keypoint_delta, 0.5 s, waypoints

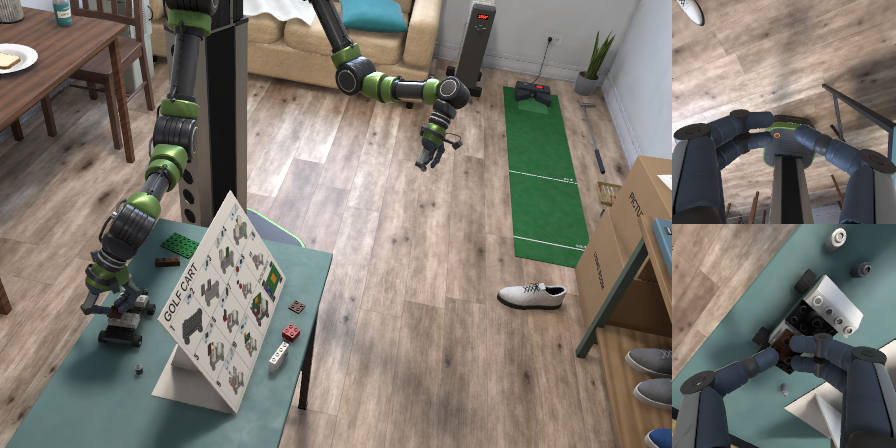R -403 1070 898, -1 100 -1, 76 1 65, 11, tips 0 -14 129, 12 14 131, -12 14 131. L 371 980 1452, 0 100 0, -58 0 -82, 20, tips 0 19 129, 12 -18 131, -12 -18 131. Base. Camera 1142, 7 64 76, 99 -10 0

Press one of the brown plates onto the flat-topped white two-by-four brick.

R500507503506499503489499489t500505497i500495497m500495497 L501501500497499496502499503t500500500i500500500m500500500 B501500500
